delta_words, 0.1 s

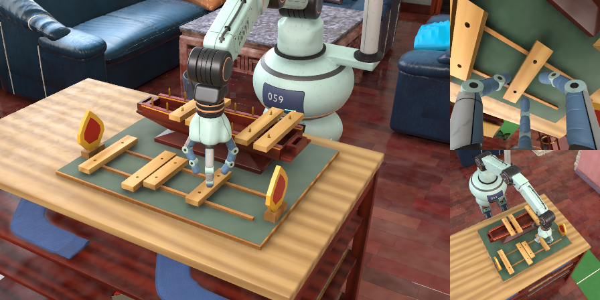R -28 646 1047, -1 100 0, 86 1 -50, 55, tips 0 -36 147, 30 18 146, -31 18 146. Base. Camera 711, 0 49 87, 100 -1 0

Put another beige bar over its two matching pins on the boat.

R right 2 down 6 near 1 tipaway 0 close 1i500500500m500500500
